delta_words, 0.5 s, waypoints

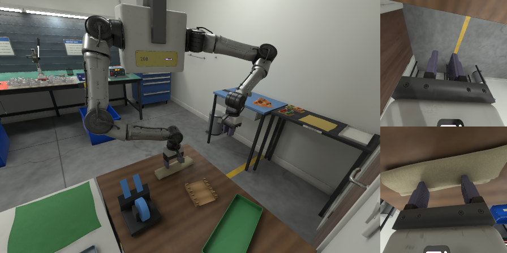R -41 616 704, 0 100 0, -80 0 -60, 70. L 236 436 760, 0 100 0, -59 0 81, 25. Base. Camera 644, 4 48 87, 100 -8 0

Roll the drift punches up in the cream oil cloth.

R right 18 down 2 near 24 tipaway 0 L right 0 B500500500
